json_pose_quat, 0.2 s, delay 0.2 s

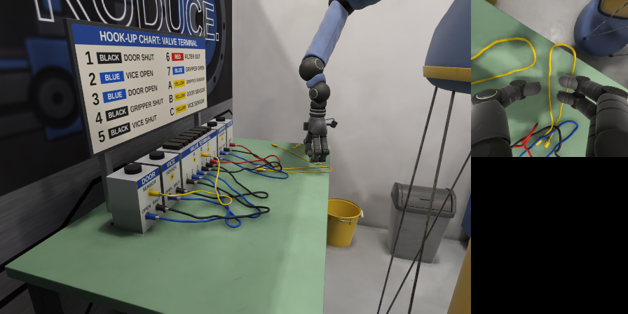R 325 -487 889, 0 -1 -100, -10 99 -1, 27, tips 0 -26 158, 15 24 160, -15 24 160. Base. Camera 673 596 1287, -3 -94 -33, -100 3 0
{"arm": {"position": [0.325, -0.487, 0.889], "rotation": [0.001, -0.052, 0.999, -0.004], "gripper": 0.027, "thumb": [0.000, -0.026, 0.158], "index": [0.015, 0.024, 0.160], "middle": [-0.015, 0.024, 0.160]}, "base": [0.000, 0.000, 0.000]}

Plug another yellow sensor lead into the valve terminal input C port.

{"arm": {"position": [0.324, -0.487, 0.886], "rotation": [0.002, -0.056, 0.998, -0.003], "thumb": [0.000, -0.026, 0.159]}}
